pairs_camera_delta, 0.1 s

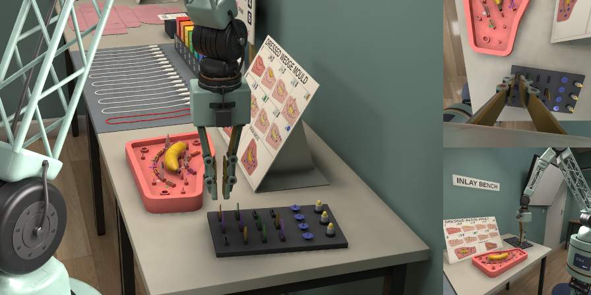R -4 87 1610, 0 90 43, 99 -6 12, 14. Base. Camera 1653, 0 -91 -42

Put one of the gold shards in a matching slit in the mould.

position x=+0 y=+10 z=+5 rotation rx=+0.0 ry=+0.0 rz=-0.1 | base forward=+0 left=+0 turn_left=+0.0
